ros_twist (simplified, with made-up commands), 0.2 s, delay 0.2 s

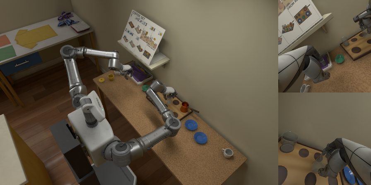R 735 34 106, 9 -4 -100, 93 -34 9, 45, tips 13 18 134, 27 79 135, 7 81 135, -12 46 60. L 553 346 214, 8 1 -100, -99 -9 -8, 13, tips 15 -30 134, 16 -72 136, 7 -47 80, -11 -44 72. Base. Camera -116 -690 1360, 40 54 -74, 79 -61 -1

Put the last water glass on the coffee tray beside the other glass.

right_twist: {linear: {x: 0.115, y: 0.111, z: -0.010}, angular: {x: -0.02, y: 0.02, z: -0.12}}
right_gripper: {position: 0.031}
right_thumb: {thumb_x: 0.000, thumb_y: -0.005, thumb_z: -0.002}
right_index: {index_x: 0.000, index_y: 0.000, index_z: 0.000}
right_middle: {middle_x: 0.000, middle_y: 0.000, middle_z: 0.000}
right_ring: {ring_x: 0.000, ring_y: 0.000, ring_z: 0.000}
left_twist: {linear: {x: 0.000, y: 0.000, z: 0.000}, angular: {x: 0.00, y: 0.00, z: 0.00}}
left_gripper: {position: 0.013}
left_thumb: {thumb_x: 0.000, thumb_y: 0.000, thumb_z: 0.000}
left_index: {index_x: 0.000, index_y: 0.000, index_z: 0.000}
left_middle: {middle_x: 0.000, middle_y: 0.000, middle_z: 0.000}
left_ring: {ring_x: 0.000, ring_y: 0.000, ring_z: 0.000}
cmd_vel: {linear: {x: 0.000, y: 0.000}, angular: {z: 0.00}}
